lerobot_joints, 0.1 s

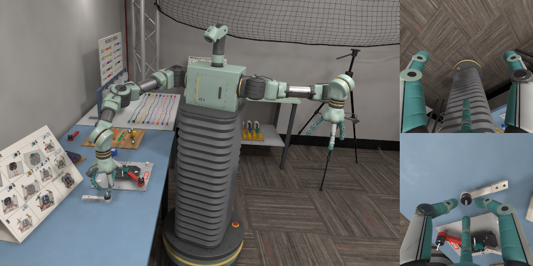R joints 84 26 -108 51 -105 85 -60, 634 -263 72, -1 0 -100, -51 -86 0, 38, tips 0 -27 147, 23 13 146, -24 13 147. L joints 93 110 -71 114 -138 142 -43, 204 579 304, 0 0 -100, 99 15 0, 142, tips 0 82 147, 71 -41 147, -71 -41 147. Torso joints 412. Base. Camera 1484 421 810, -87 -29 -41, -34 94 6
{"right_j1.pos": 84.4, "right_j2.pos": 25.6, "right_j3.pos": -107.8, "right_j4.pos": 50.7, "right_j5.pos": -105.0, "right_j6.pos": 84.7, "right_j7.pos": -59.6, "right_grip.pos": 27, "right_thumb_x.pos": 0.0, "right_thumb_y.pos": -26.9, "right_thumb_z.pos": 146.6, "right_index_x.pos": 23.4, "right_index_y.pos": 13.2, "right_index_z.pos": 146.3, "right_middle_x.pos": -23.8, "right_middle_y.pos": 13.2, "right_middle_z.pos": 147.0, "left_j1.pos": 93.2, "left_j2.pos": 110.4, "left_j3.pos": -71.1, "left_j4.pos": 113.8, "left_j5.pos": -137.8, "left_j6.pos": 142.5, "left_j7.pos": -42.5, "left_grip.pos": 100, "left_thumb_x.pos": 0.0, "left_thumb_y.pos": 82.0, "left_thumb_z.pos": 146.6, "left_index_x.pos": 71.1, "left_index_y.pos": -41.0, "left_index_z.pos": 146.5, "left_middle_x.pos": -71.1, "left_middle_y.pos": -41.0, "left_middle_z.pos": 146.5, "t1.pos": 412.5, "forward.pos": 0.0, "left.pos": 0.0, "turn_left.pos": 0.0}

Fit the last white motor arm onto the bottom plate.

{"right_j1.pos": 83.4, "right_j2.pos": 25.5, "right_j3.pos": -107.7, "right_j4.pos": 51.0, "right_j5.pos": -105.5, "right_j6.pos": 83.1, "right_j7.pos": -58.8, "right_grip.pos": 27, "right_thumb_x.pos": 0.0, "right_thumb_y.pos": -27.7, "right_thumb_z.pos": 146.6, "right_index_x.pos": 24.3, "right_index_y.pos": 13.7, "right_index_z.pos": 147.0, "right_middle_x.pos": -24.3, "right_middle_y.pos": 13.9, "right_middle_z.pos": 146.9, "left_j1.pos": 93.2, "left_j2.pos": 110.4, "left_j3.pos": -71.1, "left_j4.pos": 113.8, "left_j5.pos": -137.8, "left_j6.pos": 142.5, "left_j7.pos": -42.5, "left_grip.pos": 100, "left_thumb_x.pos": 0.0, "left_thumb_y.pos": 82.0, "left_thumb_z.pos": 146.6, "left_index_x.pos": 71.1, "left_index_y.pos": -41.1, "left_index_z.pos": 146.5, "left_middle_x.pos": -71.1, "left_middle_y.pos": -41.0, "left_middle_z.pos": 146.5, "t1.pos": 412.5, "forward.pos": 0.0, "left.pos": -0.1, "turn_left.pos": 0.0}
